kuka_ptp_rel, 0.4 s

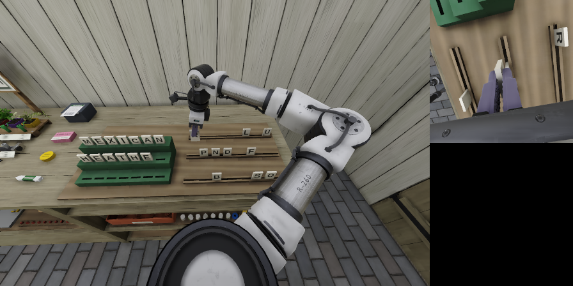R joints 55 103 -81 112 -69 84 -32, 685 66 183, 0 19 -98, 100 1 0, 6. Torso joints 626. Base. Camera 249 -3 597, 67 -2 -74, -3 -100 0

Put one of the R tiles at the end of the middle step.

PTP_REL {A1 -10.47, A2 2.44, A3 -1.11, A4 3.30, A5 -0.55, A6 -4.09, A7 13.26}
GRIP(0.0)
